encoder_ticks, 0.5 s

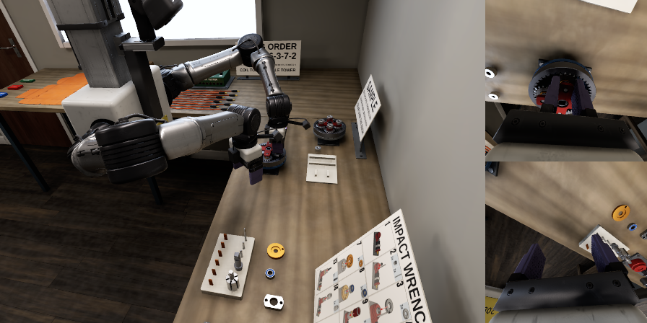R joints 123 33 -119 116 -68 71 26, 447 -129 180, 0 0 -100, 71 -70 -1, 79. L joints 106 32 -116 105 99 -70 69, 505 131 88, 0 0 -100, 0 -100 0, 24. Torso joints 426. Base. Camera 623 -770 727, -22 76 -61, 97 22 -8
3448,2426,694,3367,1272,2850,2348,79,3257,2410,733,3245,3178,1249,2830,24,426,0,0,2048

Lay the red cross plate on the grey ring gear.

3448,2426,694,3368,1272,2850,2348,79,3245,2408,730,3243,3168,1257,2833,13,426,0,0,2048
